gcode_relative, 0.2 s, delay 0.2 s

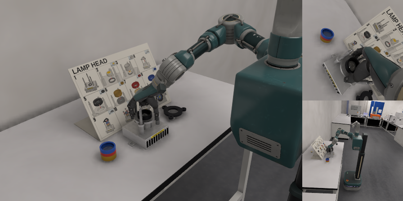R 487 56 92, 1 -1 -100, 86 50 1, 76, tips 15 0 125, 23 91 126, 6 92 125, -10 41 58, -21 40 53. Base. Camera -158 661 643, 62 -62 -48, -72 -69 -4

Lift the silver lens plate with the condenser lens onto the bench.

G91 G1 X-0.4 Y0.2 Z24.7 A0.0 B0.0 C0.0 S61.5
M100 (ring) -0.9 1.7 -0.6
